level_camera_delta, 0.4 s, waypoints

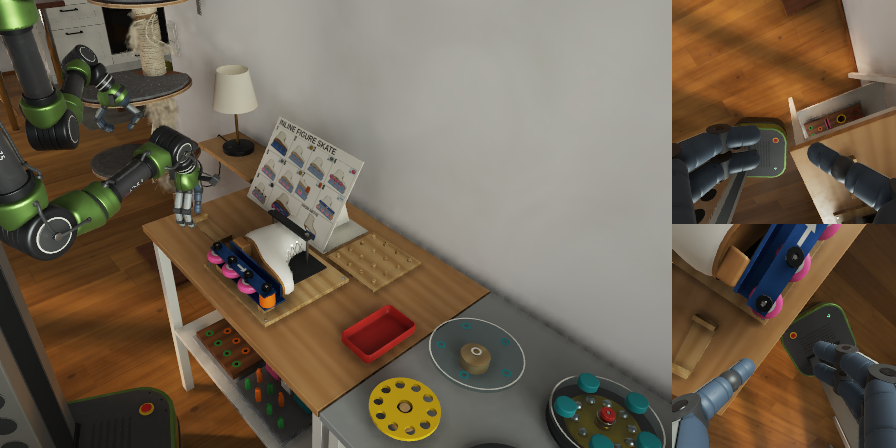R -354 755 1141, -2 100 -5, -14 -5 -99, 55, tips 0 -37 145, 12 36 146, -12 35 147. L -670 710 1554, 0 100 0, 98 0 22, 38, tips 0 28 129, 12 -27 131, -12 -27 130. Base. Camera 960, 2 56 83, 100 -3 0

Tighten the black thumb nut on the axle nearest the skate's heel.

R476479493500488501501t500500500i500500500m500500500 L500500500500500500500t500499500i500500500m500500500 B500500500
